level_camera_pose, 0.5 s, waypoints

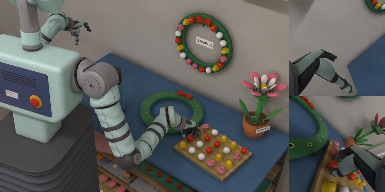R 200 1293 1320, 14 99 -3, 88 -11 46, 23, tips 13 21 105, 20 56 106, 5 55 106. L -293 1051 1757, 14 97 22, -53 26 -81, 81, tips 13 10 103, 18 -89 104, 3 -90 105. Base. Camera 2021, 0 63 78, 100 0 0
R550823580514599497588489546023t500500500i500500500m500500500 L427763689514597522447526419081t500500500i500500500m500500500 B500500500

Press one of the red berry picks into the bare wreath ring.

R549814583514599498587489549005t501517495i499489498m500493497
